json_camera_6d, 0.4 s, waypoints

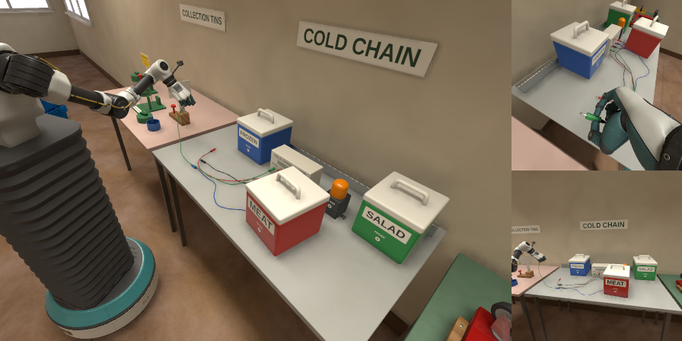R -355 -357 1372, 13 47 87, 73 55 -40, 1, tips 18 34 107, 21 55 109, 6 45 63, -11 43 56, -22 42 51. Base. Camera 771, 4 -80 -60
{"arm": {"position": [-0.355, -0.357, 1.372], "rotation": [0.671, -0.690, 0.271, 0.730, 0.552, -0.402], "gripper": 0.001, "thumb": [0.018, 0.034, 0.107], "index": [0.021, 0.055, 0.109], "middle": [0.006, 0.045, 0.063], "ring": [-0.011, 0.043, 0.056], "little": [-0.022, 0.042, 0.051]}, "base": [0.000, 0.000, 0.000]}

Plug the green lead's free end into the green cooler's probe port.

{"arm": {"position": [-0.355, -0.357, 1.372], "rotation": [0.671, -0.690, 0.271, 0.731, 0.553, -0.401], "gripper": 0.000, "thumb": [0.019, 0.039, 0.102], "index": [0.021, 0.045, 0.102], "middle": [0.006, 0.045, 0.063], "ring": [-0.011, 0.044, 0.056], "little": [-0.021, 0.042, 0.050]}, "base": [-0.009, -0.060, -0.021]}
